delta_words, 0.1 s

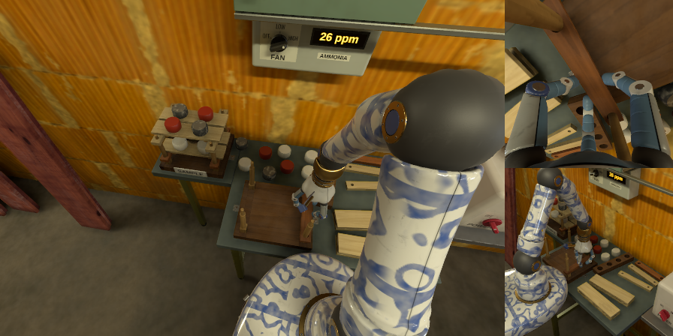R 184 683 328, -3 100 -6, -35 4 94, 36, tips 0 -25 145, 27 15 147, -20 10 145. Base. Head 18 55. Camera 1556, 0 82 57, 100 0 0

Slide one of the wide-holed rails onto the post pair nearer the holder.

R down 7 near 1 tipaway 0 close 15t500501500i492494497m503501499
